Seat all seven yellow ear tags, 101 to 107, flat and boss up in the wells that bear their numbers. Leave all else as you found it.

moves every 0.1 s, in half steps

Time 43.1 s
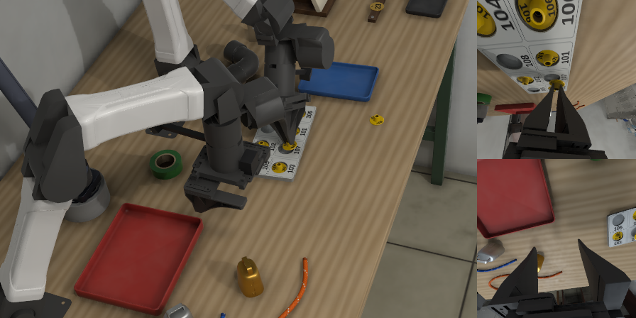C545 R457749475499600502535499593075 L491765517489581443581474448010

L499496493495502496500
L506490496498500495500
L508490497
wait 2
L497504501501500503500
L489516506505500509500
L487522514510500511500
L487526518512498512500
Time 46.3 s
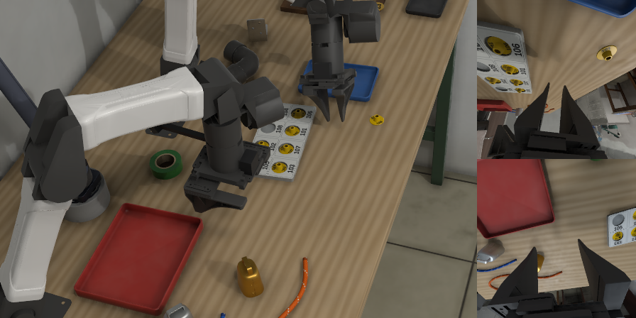C545 R457749475499600502535499593075 L516762527500583445594481470025

L585516555509472519500
L578518551509476518500
L565520545509478515500
L551528537
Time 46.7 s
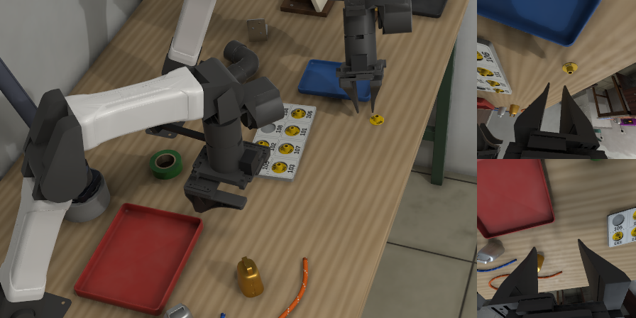C545 R457749475499600502535499593075 L532764534502584446597486483025

L539530531506488511500
L524528524
L511522518
L503518508501498507500
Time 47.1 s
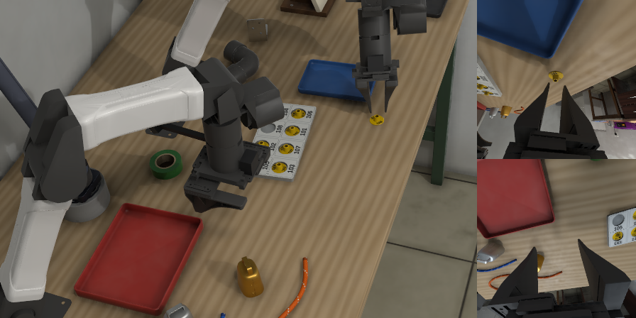C545 R457749475499600502535499593075 L537767536502585447598489486025

L499516497500500504500
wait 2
L494522493497500507500
L493528490493500510500
L496534489
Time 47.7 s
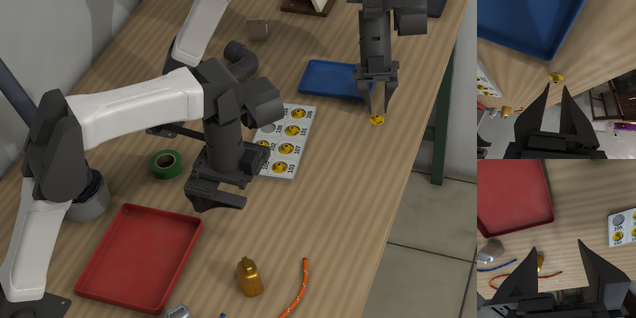C545 R457749475499600502535499593075 L537768536501585447598489486025

L501536489494500508500
L503530488
hold
hold
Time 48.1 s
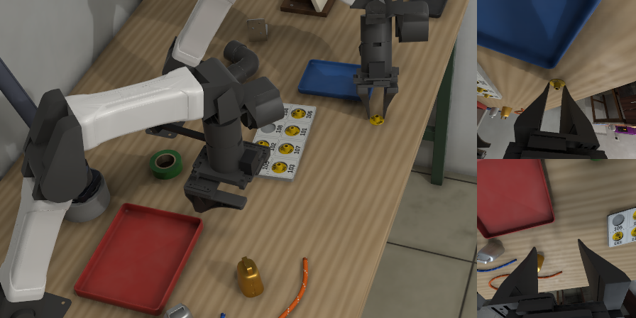C545 R457749475499600502535499593075 L536771536499584446599492486025

hold
L508512493496500500475
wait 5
L502478486494502493500
L494448480494504484500
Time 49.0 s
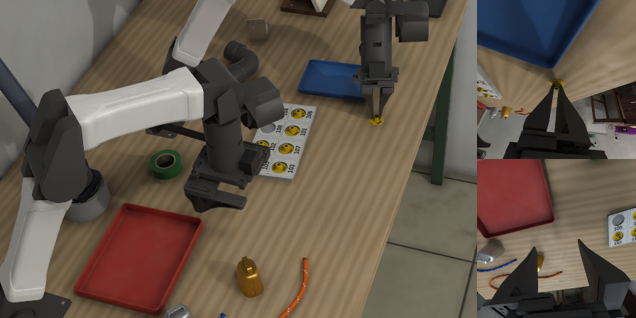C545 R457749475499600502535499593075 L536771535499584446599492486010

L471434467492512479500
L445426452490520473500
L416434435490530473500
L393454422489538477500
